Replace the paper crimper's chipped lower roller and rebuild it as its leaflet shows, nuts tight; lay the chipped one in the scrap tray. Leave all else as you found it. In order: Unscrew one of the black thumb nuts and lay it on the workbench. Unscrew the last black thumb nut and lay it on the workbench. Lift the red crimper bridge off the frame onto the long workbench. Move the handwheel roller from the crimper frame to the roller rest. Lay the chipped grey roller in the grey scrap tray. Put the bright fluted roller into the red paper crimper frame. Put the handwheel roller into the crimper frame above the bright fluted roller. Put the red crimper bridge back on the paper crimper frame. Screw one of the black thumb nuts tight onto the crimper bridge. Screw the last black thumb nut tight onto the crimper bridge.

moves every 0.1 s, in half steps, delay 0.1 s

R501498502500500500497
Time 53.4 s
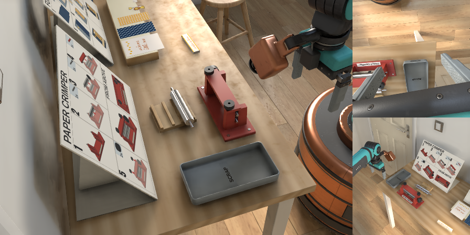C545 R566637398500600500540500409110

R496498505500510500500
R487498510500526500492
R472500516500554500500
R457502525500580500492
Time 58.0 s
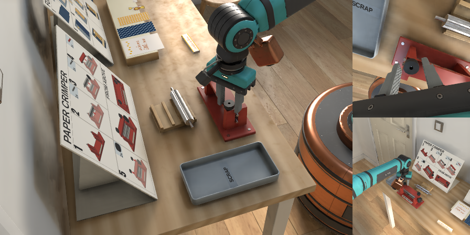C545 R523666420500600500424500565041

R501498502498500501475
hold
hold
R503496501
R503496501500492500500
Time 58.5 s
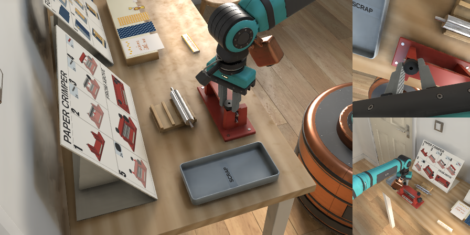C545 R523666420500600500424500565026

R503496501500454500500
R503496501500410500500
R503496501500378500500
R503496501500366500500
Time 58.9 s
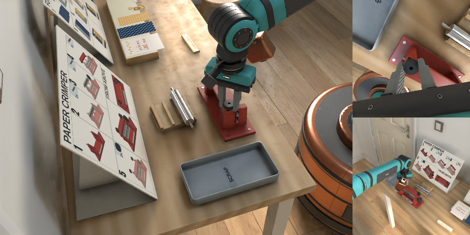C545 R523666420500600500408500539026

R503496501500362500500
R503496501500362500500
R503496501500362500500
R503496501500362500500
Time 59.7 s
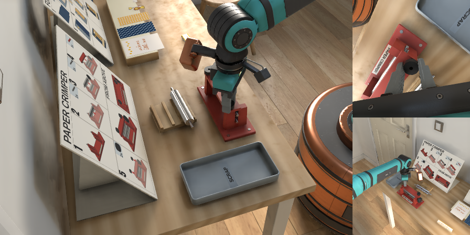C545 R523666420500600500465500406026

R504496500500362500500
R503496501500362500500
R504496502500362500500
R504496502500362500500
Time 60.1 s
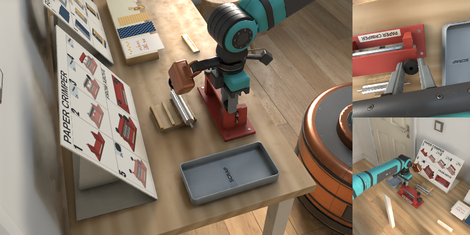C545 R523666420500600500543500410026

R504496502500360500500
R504496502500360500500
R504496502500360500500
R504496502500362500500
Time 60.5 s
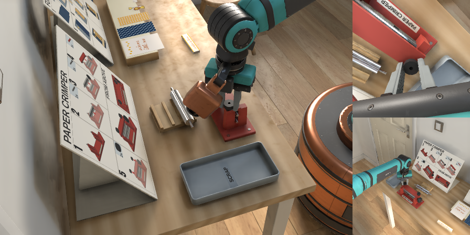C545 R523666420500600500595500470026

R504496502500362500500
R503496501500362500500
R503496501500362500500
R501496502500362500500
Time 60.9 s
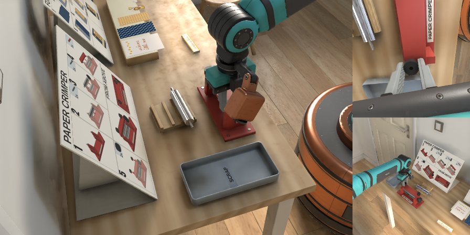C545 R523666420500600500588500548026

R501496502500362500500
R501496502500362500500
R501498502500390500500
R501498502500434500514
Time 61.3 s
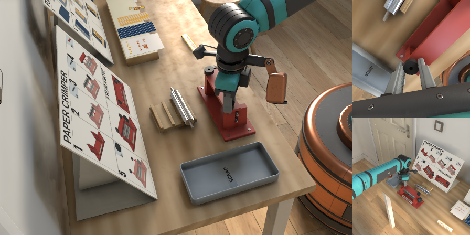C545 R523666420500600500526500597026

R501498502500474500511
hold
R503496501500528500500
R503496501500574500500
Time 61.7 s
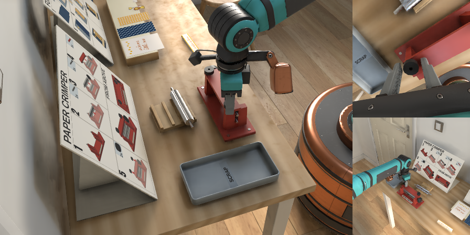C545 R523666420500600500507500600037

R502496499500612500500
R500498500500632500500
R500498500500636500500
R503498501500638500500
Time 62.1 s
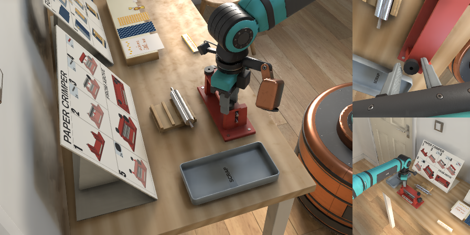C545 R523666420500600500564499577037

R503498501501638502500
R503498501499638503500
R503498501499638503500
R503498501498638501500
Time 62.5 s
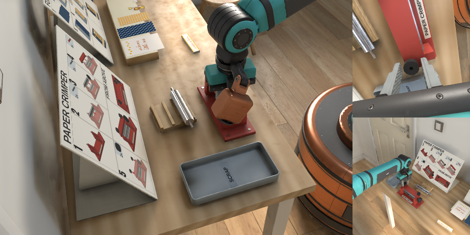C545 R523666420500600501600500507037

R503498501500638500500
R501498502500636500500
R501498502501636502500
R501496502501636502500
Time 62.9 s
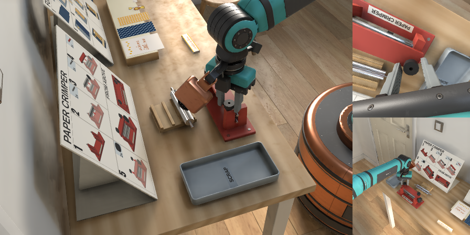C545 R523666420501600500574499433037

R503496501501638502500
R502496499500638500500
R502498499500638500500
R502498499500636500500
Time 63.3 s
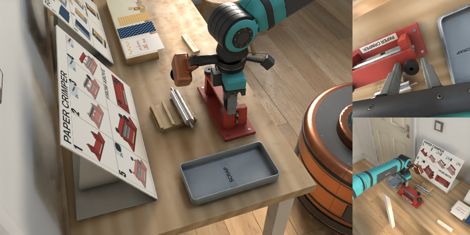C545 R523666420501600500502500400037

R501498502501636502500
R501498502501636502500
R501498502500638500500
R502498499500638500500
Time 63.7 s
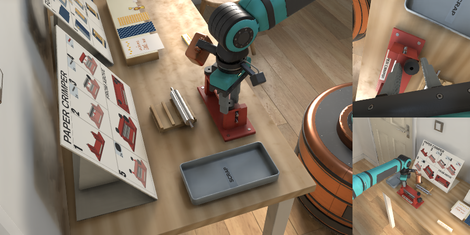C545 R523666420500600500429500429037

R502498499500638500500
R503498501500638500500
R501498502500638500500
R501498502499636498500
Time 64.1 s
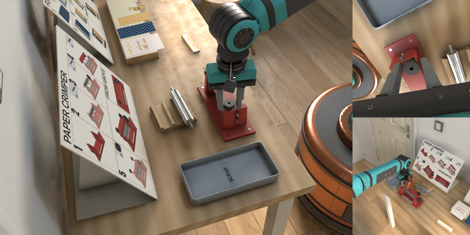C545 R523666420499600500400499503037

R500496500499624498500
R502498499499582498500
R503496501500540500500
R503498501
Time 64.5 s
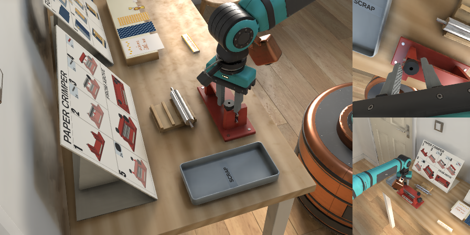C545 R523666420500600500422500563037

R501498502500502500500
hold
hold
R503496501500500500479
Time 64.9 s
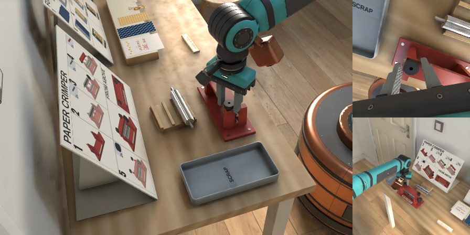C545 R523666420500600500424500565037

R503496501
hold
hold
R503496501500498500500
R503496501500468500500
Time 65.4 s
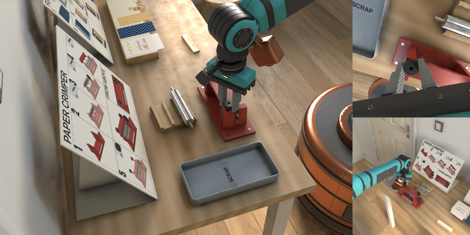C545 R523666420500600500424500565027

R503496501500424500500
R503496501500386500500
R503496501500368500500
R503496501500362500500
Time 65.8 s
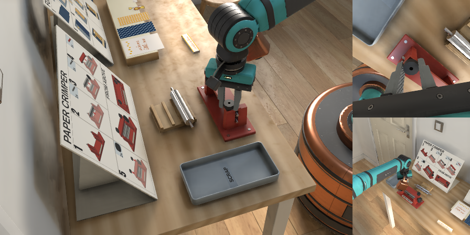C545 R523666420500600500403500526027

R503496501500362500500
R503496501500362500500
R503496501500362500500
R503496501500362500500
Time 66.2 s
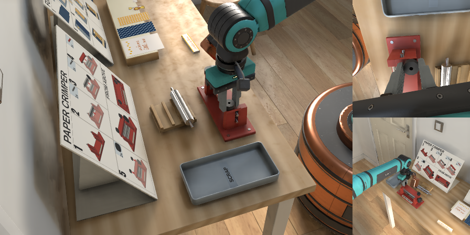C545 R523666420500600500414500448027

R503496501500362500500
R503496501500362500500
R503496501500362500500
R503496501500362500500
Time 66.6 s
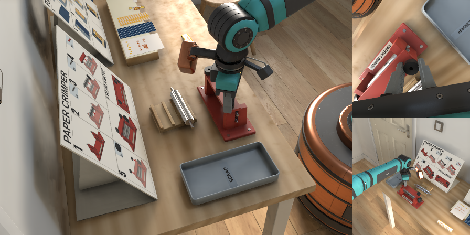C545 R523666420500600500478500402027

R503496501500362500500
R503496501500362500500
R503496501500362500500
R503496501500362500500
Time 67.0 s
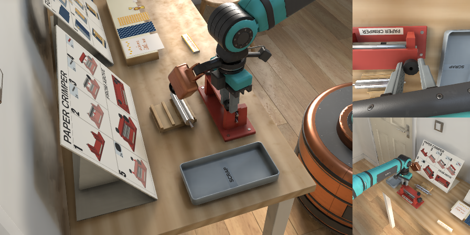C545 R523666420500600500556500417027

R503496501500362500500
R503496501500362500500
R503496501500362500500
R503496501500362500500
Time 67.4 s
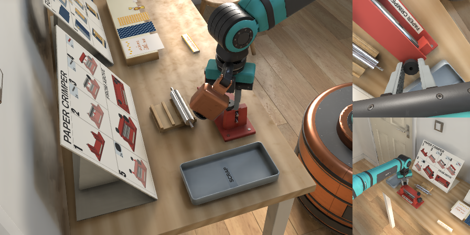C545 R523666420500600500599500484027

R503496501500362500500
R503496501500362500500
R503496501500362500500
R503496501500364500500
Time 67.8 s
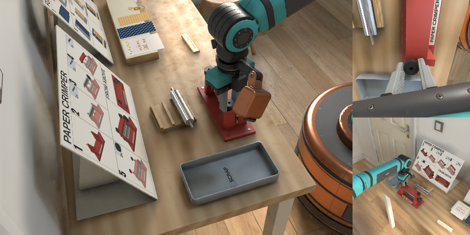C545 R523666420500600500580500560027

R503496501500364500500
R503496501500380500500
R503496501500420500500
R503496501500462500515
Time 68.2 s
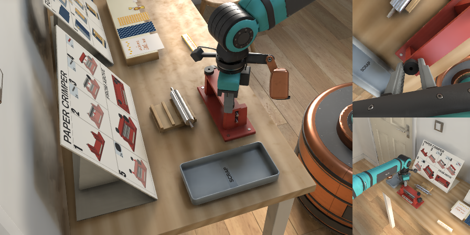C545 R523666420500600500516500599027

R503496501500490500510
hold
hold
R500500500500518500500
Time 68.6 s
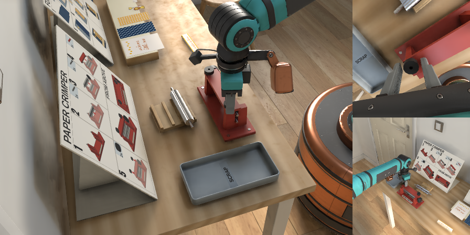C545 R523666420500600500507500600037

R501498502500558500500
R501498502500600500500
R501498502500628500500
R503498501500636500500
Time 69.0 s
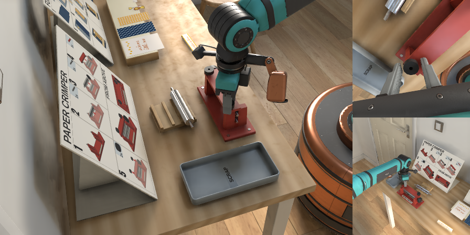C545 R523666420500600500542500591037

R503498501500638500500
R503498501501638502500
R501498502501638502500
R500498500499638503500
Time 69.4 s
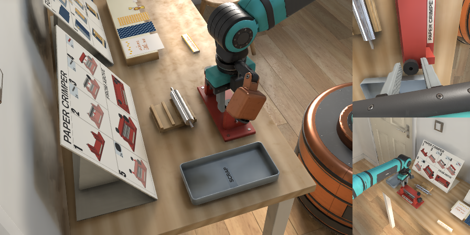C545 R523666420501600501595499532037

R503498501498636501500
R503496501498636501500
R503496501500636500500
R500496500501638502500
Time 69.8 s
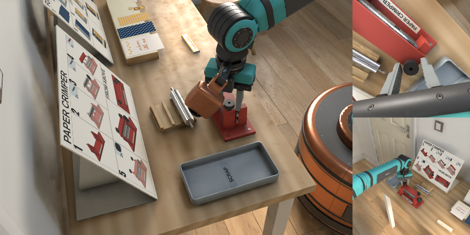C545 R523666420501600500589499454037

R502498499501638502500
R503498501501638502500
R503498501500638500500
R501498502500636500500
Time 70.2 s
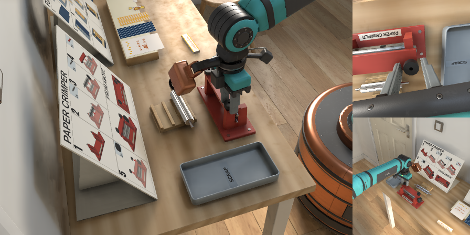C545 R523666420500600500528500404037

R500498500500636500500
R502498499500636500500
R503498501500638500500
R503498501500638500500
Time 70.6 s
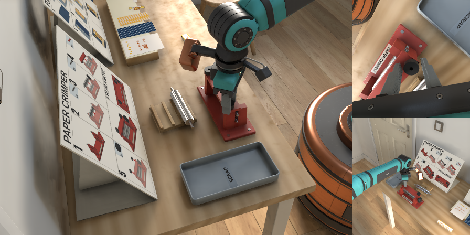C545 R523666420500600499450500413037

R501496502502638499500
R500496500502638499500
R500498500502636499500
R502498499500636500500
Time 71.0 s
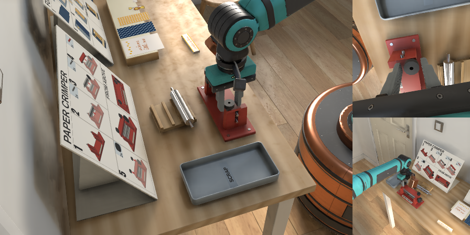C545 R523666420500600500403500477037

R503498501500636500500
R503498501500632500500
R501498502500598500500
hold
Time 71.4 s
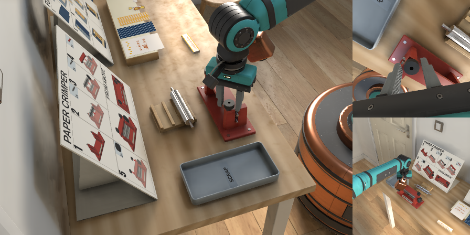C545 R523666420500600500415500553037

hold
hold
R503498501500500500500
hold
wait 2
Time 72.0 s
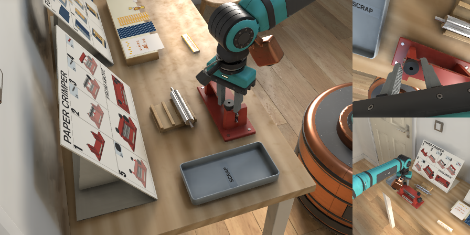C545 R523666420500600500424500564037

R500496500500500500479
hold
hold
hold
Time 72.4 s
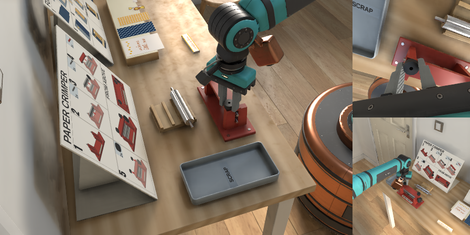C545 R523666420500600500424500564027

R503498501500480500500
R503498501500438500500
R503498501500396500500
R503498501500370500500
R503498501500364500500
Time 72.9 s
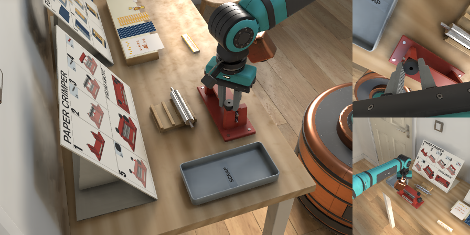C545 R523666420500600500409500541026

R503498501500362500500
R503498501500364500500
R503496501500362500500
R503496501500362500500
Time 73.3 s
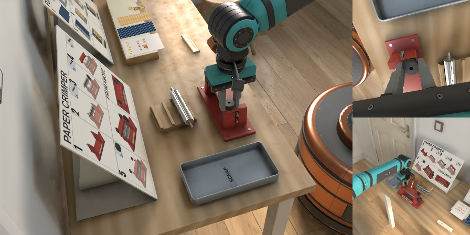C545 R523666420500600500407500462026

R503498501500362500500
R503498501500364500500
R503498501500364500500
R503498501500362500500
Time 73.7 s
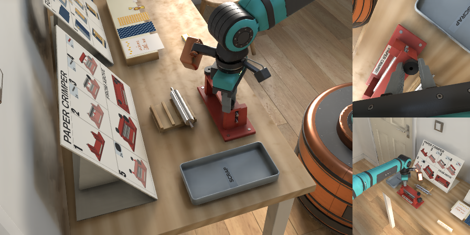C545 R523666420500600500464500407026

R503498501500362500500
R503498501500362500500
R503496501500364500500
R503496501500362500500
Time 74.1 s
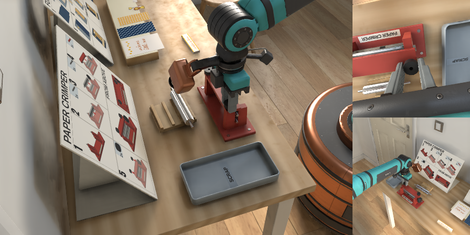C545 R523666420500600500542499409026

R503496501501362502500
R503496501500362500500
R503498501500364500500
R503498501500364500500
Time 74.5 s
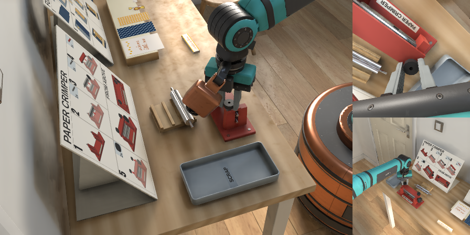C545 R523666420500600500595500468026

R503498501500362500500
R503496501500362500500
R503496501500362500500
R501496502501364502500
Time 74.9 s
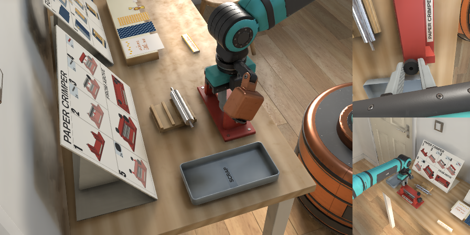C545 R523666420500600500588500547026

R501498502501362502500
R501498502500370500500
R503498501500408500500
R503498501500452500515
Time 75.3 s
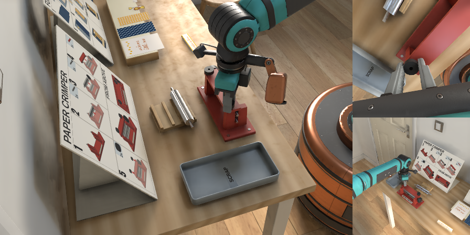C545 R523666420500600500528500596026

R503498501500484500511
hold
hold
R500496500500508500500
